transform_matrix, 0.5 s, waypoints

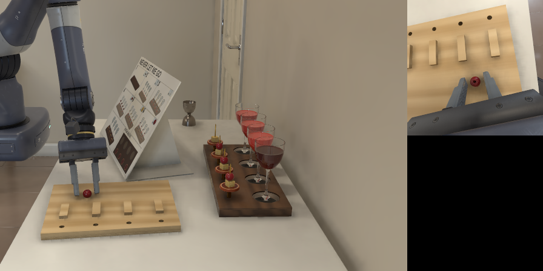R 326 -235 855, 13 -48 -87, -97 -25 -1, 35. Base. Camera 500 -1331 1348, 9 95 -31, 100 -8 3
matrix: 0.213 -0.968 0.128 0.326 -0.843 -0.249 -0.476 -0.235 0.493 -0.007 -0.870 0.855; gripper: 0.035
base: 0.000 0.000 0.000

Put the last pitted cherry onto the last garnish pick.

matrix: 0.216 -0.968 0.125 0.326 -0.839 -0.249 -0.483 -0.234 0.499 0.000 -0.867 0.854; gripper: 0.012
